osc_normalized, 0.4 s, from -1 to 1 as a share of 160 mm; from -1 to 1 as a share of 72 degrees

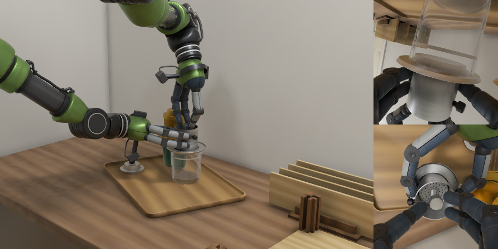R 602 -22 160, 3 9 -100, 36 93 10, 20, tips 0 -19 145, 12 18 147, -12 18 147. L 599 -14 115, 60 -78 -19, 76 63 -15, 53, tips 0 34 146, 12 -34 146, -12 -37 146. Base. Camera -383 -857 532, 73 62 -28, 65 -76 1

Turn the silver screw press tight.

[-0.003, -0.003, -0.008, 0.001, -0.004, -0.002, 0.72, 0.000, 0.018, -0.001, 0.000, -0.013, 0.000, 0.000, -0.016, -0.003, 0.000, 0.000, 0.000, 0.000, 0.000, 0.000, 0.40, 0.000, 0.000, 0.000, 0.000, 0.000, 0.000, 0.000, 0.000, 0.000, 0.000, 0.000, 0.000]
